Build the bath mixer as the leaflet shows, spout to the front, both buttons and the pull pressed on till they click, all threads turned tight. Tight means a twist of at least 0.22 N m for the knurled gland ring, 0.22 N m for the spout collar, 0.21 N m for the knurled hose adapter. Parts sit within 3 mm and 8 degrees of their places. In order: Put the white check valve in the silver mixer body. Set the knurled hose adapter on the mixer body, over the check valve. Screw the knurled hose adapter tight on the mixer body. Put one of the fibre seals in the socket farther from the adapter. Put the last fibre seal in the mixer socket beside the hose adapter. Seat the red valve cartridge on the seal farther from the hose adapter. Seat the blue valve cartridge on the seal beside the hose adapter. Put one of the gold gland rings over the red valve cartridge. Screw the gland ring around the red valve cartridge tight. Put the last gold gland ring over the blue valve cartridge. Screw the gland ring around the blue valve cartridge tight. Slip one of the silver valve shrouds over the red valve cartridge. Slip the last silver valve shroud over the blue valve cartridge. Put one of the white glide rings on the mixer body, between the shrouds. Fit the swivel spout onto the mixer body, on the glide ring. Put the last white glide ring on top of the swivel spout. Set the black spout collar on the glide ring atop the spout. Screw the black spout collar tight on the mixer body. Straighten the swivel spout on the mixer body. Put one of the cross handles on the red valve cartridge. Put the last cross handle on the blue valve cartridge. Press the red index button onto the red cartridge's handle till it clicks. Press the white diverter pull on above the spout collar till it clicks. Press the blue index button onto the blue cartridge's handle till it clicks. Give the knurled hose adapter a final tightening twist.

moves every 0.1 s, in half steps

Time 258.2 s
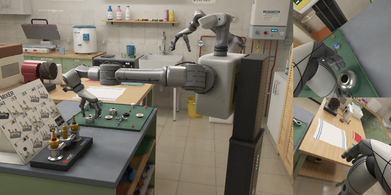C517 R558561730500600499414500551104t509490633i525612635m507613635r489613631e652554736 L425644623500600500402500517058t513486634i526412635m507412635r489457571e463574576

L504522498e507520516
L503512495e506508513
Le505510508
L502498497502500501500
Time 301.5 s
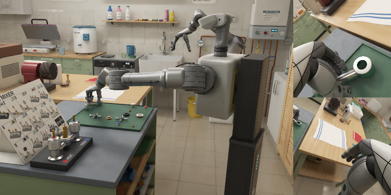C517 R558561730500600499414500551104t509490633i525612635m507613635r489613631e652554736 L418646689500600500589500455034t514474634i525424635m507424635r489457572e470584593

Lm500505500
Lt501496500i500504500m500505500
Lt501497500i500504500m500505500
Lt500497500i500504500m500505500
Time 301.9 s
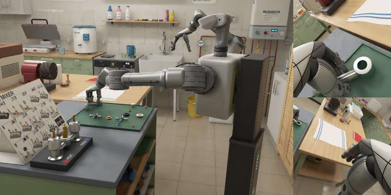C517 R558561730500600499414500551104t509490633i525612635m507613635r489613631e652554736 L418646689500600500589500455022t515469634i525430635m507431636r489457572e470584593

Lt500497500i500504500m500501499
Lt501497500i500504500
Lt500501500i500504500
Lt500499500i500499500m500501500
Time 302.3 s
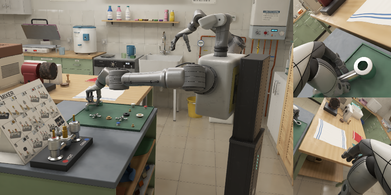C517 R558561730500600499414500551104t509490633i525612635m507613635r489613631e652554736 L418646689500600500589500455019t516468634i526433635m507431635r489457572e470584593

Lt501488496i499504498m500506498r500500498
Lt503476492i498510497m499511496r500500497
L500494496t503470488i498514495m499514494r500500497
L500474496t503472489i498514495r500500497e501482503
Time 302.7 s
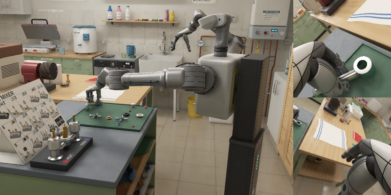C517 R558561730500600499414500551104t509490633i525612635m507613635r489613631e652554736 L418646689500600500589500455015t516465633i525433635m507433635r489457569e470583592

L501454498t503472489i498515495m499514494r500500497
L502444497t503472489r500500497
L502446497t503472489i498514495r500500497
L500464496t502472489r500499497
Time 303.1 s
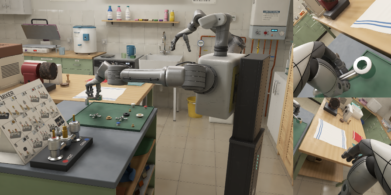C517 R558561730500600499414500551104t509490633i525612635m507613635r489613631e652554736 L418635689500600500589500455015t516465634i525434635m506434635r489457565e469577591

Lt502472489r500499497
L502496497t502472489r500499497
Lt502472489r500499498
Lt502472489r500499498
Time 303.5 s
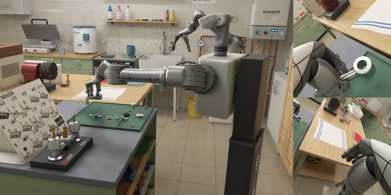C517 R558561730500600499414500551104t509490633i525612635m507613635r489613631e652554736 L418635689500600500589500455015t516465634i525434635m506434635r489455561e469577591

Lt502472489r500498499
Lt502472489
Lt502472489
Lt502472489
Lt501472489
Lt501472489
Lt501472489
L503480495t501472489
L504452493t501472489
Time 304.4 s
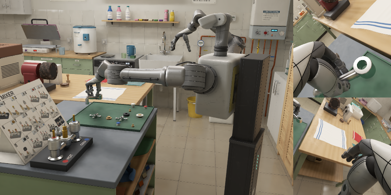C517 R558561730500600499414501551104t509490633i525612635m507613635r489613631e652554736 L418634689500600500589500455015t516465634i525434635m506434635r489453560e469576591

L506430478500494500500t501472489e491460488
L515422453500486500500t501472489e480450460
L523432427501478498500t501472489
L532456405501470498500t501472489
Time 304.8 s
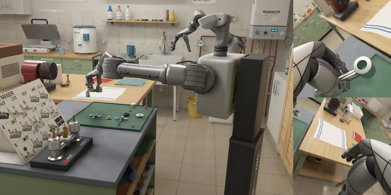C517 R558561730500600499414501551104t509490633i525612635m507613635r489613631e652554736 L421620681500600501593501463015t516465634i525434635m506434635r489453560e464567582

L534476394500464500500t500472489
L535484392498464499500t500472489
L535484392498464496500t500472489e487484429
L533484391498462496500t500472489e491480434
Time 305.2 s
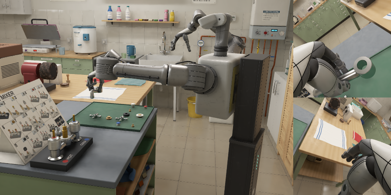C517 R558561730500600499414501551104t509490633i525612635m507613635r489613631e652554736 L428615658499600502599501489015t516465634i525434635m506434635r489453560e460564564

L530484389498462499500t500472489
L528484388498464499500t500472489
L523484388497464498500t500472489
L521484389497462498500t500472489e502482438
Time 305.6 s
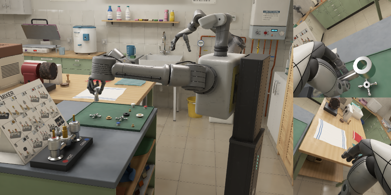C517 R558561730500600499414500551104t509490633i525612635m507613635r489613631e652554736 L434612635499600501599501516015t516465634i525434635m506434635r489453560e459561548

L518484389498462499500t500472489e509454435
L516484388498462499500t499472489e516432435
L515482385498462496500t499472489e521430434
L513482386498462496500t499472489e524442433
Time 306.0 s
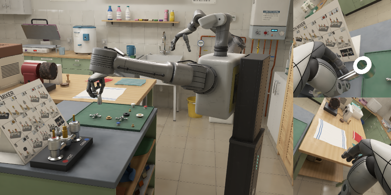C517 R558561730500600499414501551104t509490633i525612635m507613635r489613631e652554736 L437609612499600501591501542015t516465634i525434635m506434635r489453560e462549533

L508484386498462499500t499472489e524464433
L504484385498462499500t499472489e526476429
L499484385498462499500t499472489e532468431
L498484387498462499500t499472489e534472432
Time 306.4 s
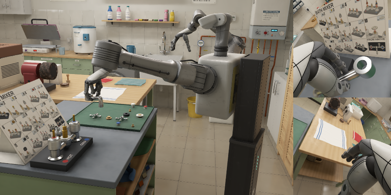C517 R558561730500600499414501551104t509490633i525612635m507613635r489613631e652554736 L438606588499600501576500565015t516465634i525434635m506434635r489453560e468541517

L498482387498462499500t499472489e535482435
L495482385498462499500t499472489e537490431
L491484387499464497500t498472489e538498434
L488486385499464497500t498472489e539498439
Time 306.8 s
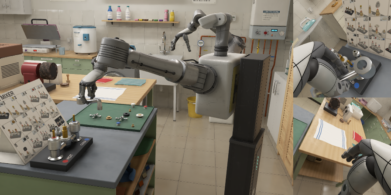C517 R558561730500600499414500551104t509490633i525612635m507613635r489613631e652554736 L436603564499600501556500583015t516465634i525434635m506434635r489453560e477539501

L487484387498462499500t498472489
L486482388497462501500t498472489
L486486388497464501500t498472489
L485490393498466499500t498472489
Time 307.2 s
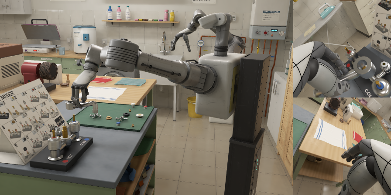C517 R558561730500600499414500551104t509490633i525612635m507613635r489613631e652554736 L433600540499600500531500595015t516465634i525434635m506434635r489453560e486539488

L491506415498472499500t498472489
L497534451498484499500t498472489
L500546481499494502500t497472489
L499538497t497472489
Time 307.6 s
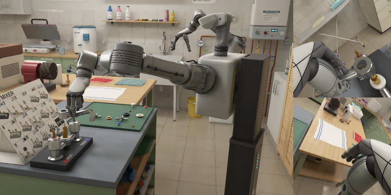C517 R558561730500600499414500551104t509490633i525612635m507613635r489613631e652554736 L431604528500600500518500598015t516465634i525434635m506434635r489453560e489541484

L502522501t497472489
L503514499t497472489
L504508498t497472489
Lt497472489
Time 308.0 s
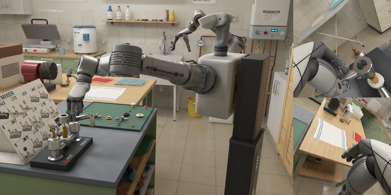C517 R558561730500600499414500551104t509490633i525612635m507613635r489613631e652554736 L431610528499600500518500598015t516465634i525434635m506434635r489453560e489542484

Lt497472489
Lt497472489
Lt497473489
Lt496473489
L502498501t496473489
Lt496472489
L502498501t496473489
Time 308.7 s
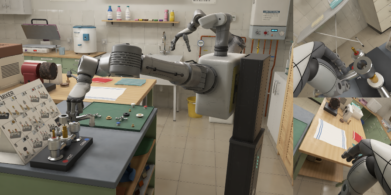C517 R558561730500600499414500551104t509490633i525612635m507613635r489613631e652554736 L431610528499600500518500598015t516465634i525434635m506434635r489453560e489542484

Lt496473489m500514493
Lt496473489
Lt496473489
Lt496473489
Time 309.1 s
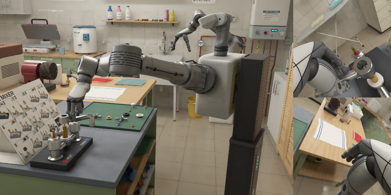C517 R558561730500600499414500551104t509490633i525612635m507613635r489613631e652554736 L431610528499600500518500598015t516465634i525434635m507434635r489453560e488542484

L502502501499496497500t496473489
L501508503500494496500t496473489
L500522500t495473489
L501532498t495473489
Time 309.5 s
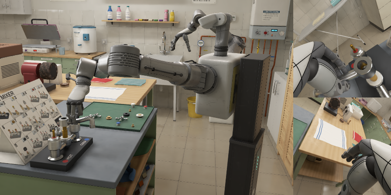C517 R558561730500600499414500551104t509490633i525612635m507613635r489613631e652554736 L431613529501600500515500599015t516465634i525434635m507434635r489453560e487543486

L503530499t495473489
L503522499t495473489
L503510499500500500500t495473489
Lt495473489
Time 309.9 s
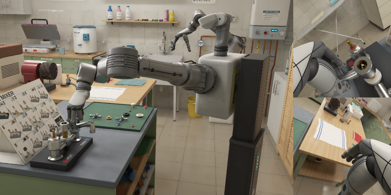C517 R558561730500600499414500551104t509490633i525612635m507613635r489613631e652554736 L431619529502600500515500599015t516465634i525434635m507434635r489453560e486545486

Lt495473489
Lt495473489
Lt495473489
L501500498t495473489e496496507
L501502498t495473489e496496507
L502504501t495473489
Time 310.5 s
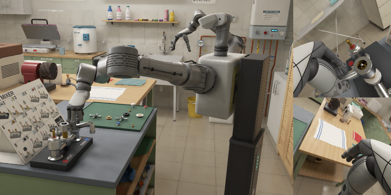C517 R558561730500600499414500551104t509490633i525612635m507613635r489613631e652554736 L431619529502600500515500599015t516465634i525434635m507434635r489453560e486544486

L503504499t495473488
Lt494473489
Lt494473489
Lt494473489
Lt494473489i499513495
